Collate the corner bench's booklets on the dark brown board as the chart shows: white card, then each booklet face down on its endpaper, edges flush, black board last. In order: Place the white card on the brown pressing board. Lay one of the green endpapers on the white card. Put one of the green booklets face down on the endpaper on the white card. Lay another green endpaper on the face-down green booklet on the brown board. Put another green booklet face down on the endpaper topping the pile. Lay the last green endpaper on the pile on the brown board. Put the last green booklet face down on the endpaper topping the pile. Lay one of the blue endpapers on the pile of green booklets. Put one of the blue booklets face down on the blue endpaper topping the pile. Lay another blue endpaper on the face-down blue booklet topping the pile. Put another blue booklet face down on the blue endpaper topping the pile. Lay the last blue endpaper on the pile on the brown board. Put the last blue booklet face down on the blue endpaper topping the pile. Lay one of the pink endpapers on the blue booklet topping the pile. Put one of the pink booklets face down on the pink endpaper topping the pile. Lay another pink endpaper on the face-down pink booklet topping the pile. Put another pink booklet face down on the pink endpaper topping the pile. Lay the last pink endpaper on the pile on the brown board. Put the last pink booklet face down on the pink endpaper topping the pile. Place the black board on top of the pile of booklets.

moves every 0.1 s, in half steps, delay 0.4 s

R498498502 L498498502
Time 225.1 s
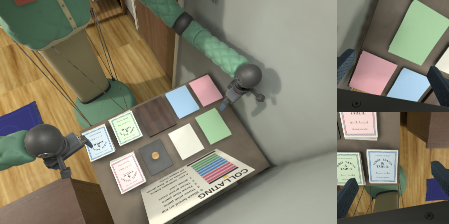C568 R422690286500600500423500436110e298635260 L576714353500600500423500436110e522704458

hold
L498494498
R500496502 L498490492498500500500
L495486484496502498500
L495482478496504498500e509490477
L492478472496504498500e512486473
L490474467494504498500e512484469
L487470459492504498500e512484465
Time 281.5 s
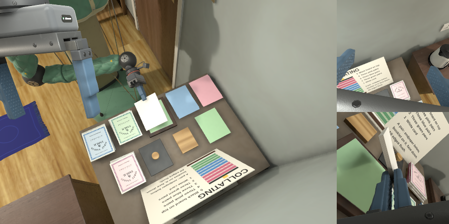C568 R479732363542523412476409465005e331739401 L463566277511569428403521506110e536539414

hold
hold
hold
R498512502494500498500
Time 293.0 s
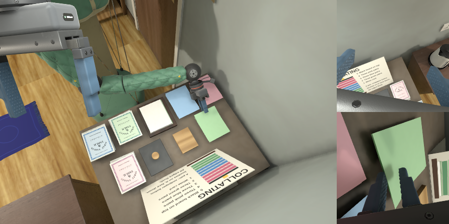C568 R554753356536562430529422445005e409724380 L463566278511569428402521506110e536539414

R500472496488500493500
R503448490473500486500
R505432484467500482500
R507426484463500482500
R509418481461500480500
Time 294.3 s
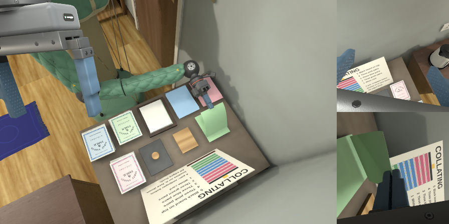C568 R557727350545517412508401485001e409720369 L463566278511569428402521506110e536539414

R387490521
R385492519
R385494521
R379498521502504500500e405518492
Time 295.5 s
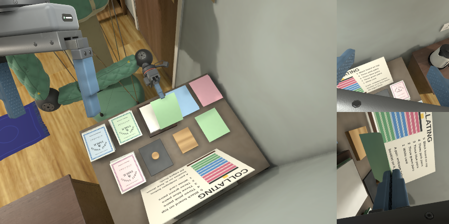C568 R492722361543523413510403479001e351732364 L463566278511569428403521506110e536539414

hold
hold
hold
R498498504
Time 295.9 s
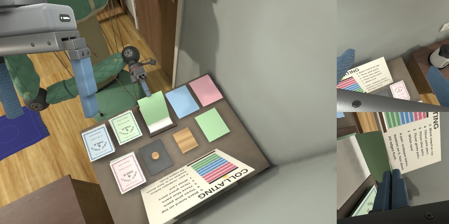C568 R483723363542528414512404475001e346732364 L463565277511569428403521506110e536539414

hold
R500498504
hold
hold
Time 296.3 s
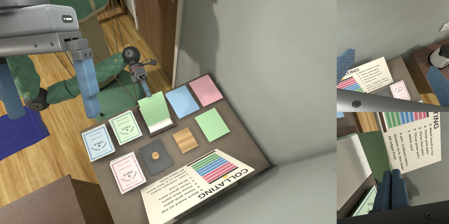C568 R483723363542528413512404475001e346732364 L463566278511569428403521506110e536539414

hold
hold
R500520502508500504500
R502546500517500509500
R502564500525500513500
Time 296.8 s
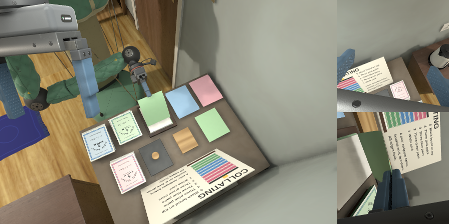C568 R483723363542528413512404475001e346732365 L463566277511569428403521506110e536539414

R500570502531500514500e501506514
R495570512537500516500e501506518
R491564521539500518500
R491552521533500516500
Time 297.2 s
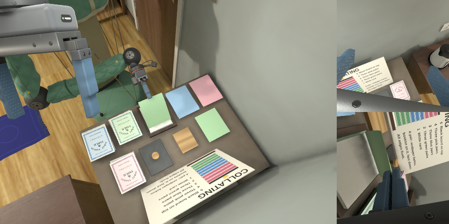C568 R484731362540539417517408465001e345733367 L463566278511569428403521506110e536539414

R495534512525500513500
R496522508519500509500
R496516506512500505500
R498508504
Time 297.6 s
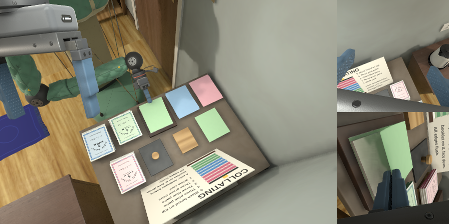C568 R483745365534563430527422444001e344734372 L463566278511569428403521506110e536539414

R500502502502500502500
hold
hold
hold
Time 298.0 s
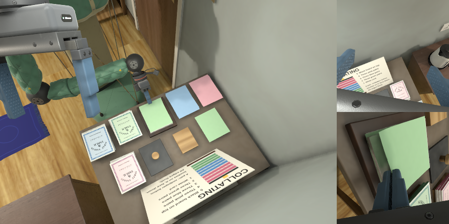C568 R482749366531570436530429437001e344735374 L463566278511569428403521506110e536539414

hold
R502496500500502500500
hold
R502498500
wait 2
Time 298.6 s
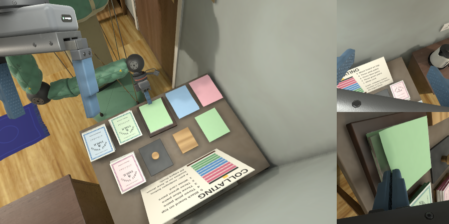C568 R482750366530571436531429436001e345735374 L463566278511569428403521506110e536539414

hold
R500498502500500500514
R500498502500500500513
hold
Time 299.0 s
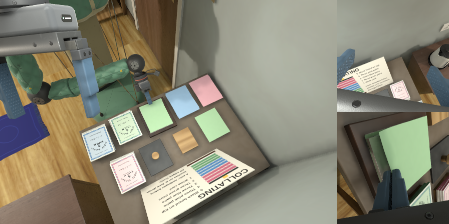C568 R483749366530571436530429436001e345735374 L463566278511569428403521506110e536539414

hold
R498496506
R495496512
R491496517
R491496519
